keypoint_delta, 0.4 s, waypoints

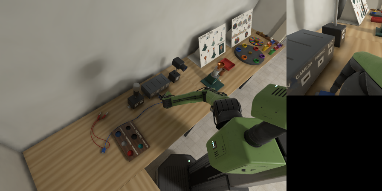R 227 1105 755, -33 87 36, 70 -3 71, 9, tips 15 29 124, 15 60 126, 6 45 62, -10 43 56. Base. Camera 1130, 5 82 57, 100 -6 0

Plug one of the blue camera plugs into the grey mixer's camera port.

R500504499506500507493500494t501509498i501491497m500500500r500500500 B500500500
